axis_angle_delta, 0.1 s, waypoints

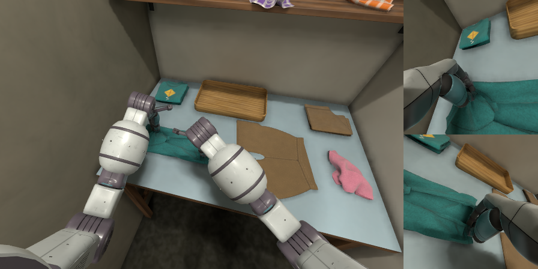R 578 25 835, -15 6 -99, 91 -37 -16, 0, tips 22 50 150, 30 69 152, 6 71 153. L 699 277 840, -14 -5 -99, -92 -37 14, 0, tips 22 -51 151, 30 -69 154, 6 -67 152. Base. Camera 124 6 1529, 63 5 -78, 8 -100 0

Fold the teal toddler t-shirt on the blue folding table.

right position: 0.2 0.0 0.0; rotation: 0.08 -0.77 0.63 0.7; gripper: 0.1; thumb: 0.1 0.2 -0.1; index: 0.0 -0.2 -0.1; middle: 0.0 0.0 0.0
left position: 0.2 0.0 0.0; rotation: 0.20 -0.69 -0.70 0.2; thumb: 0.0 -0.5 -0.1; index: -0.1 0.7 -0.2; middle: 0.0 -0.1 0.1
base: 0.0 0.0 0.0
